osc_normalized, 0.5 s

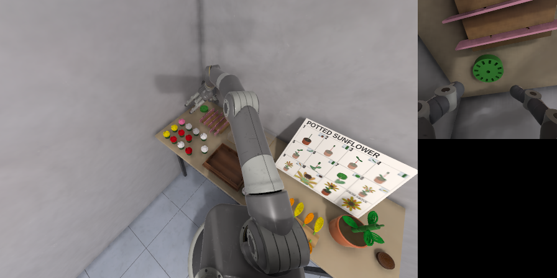R 854 281 71, 26 23 -94, -65 76 0, 72, tips 0 -49 176, 30 125 157, 0 46 178, -30 125 157. Base. Camera 13 164 811, 58 6 -81, 10 -99 0

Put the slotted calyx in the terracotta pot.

[-0.014, 0.012, -0.237, -0.015, 0.000, -0.013, 0.05, 0.000, 0.000, 0.000, 0.000, 0.000, 0.000, 0.000, 0.000, 0.000, 0.000, 0.000, 0.000, 0.000, 0.000, 0.000]
